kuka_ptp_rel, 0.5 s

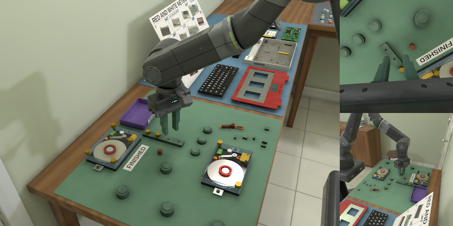R joints -4 44 77 0 59 36, 609 -25 75, -1 0 -100, 52 85 -1, 25. Torso joints 409. Base. Camera 320 574 616, 35 -73 -59, -91 -42 -2

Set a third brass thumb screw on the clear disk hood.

PTP_REL {A1 2.06, A2 7.42, A3 -8.53, A4 0.01, A5 0.89, A6 -31.42}
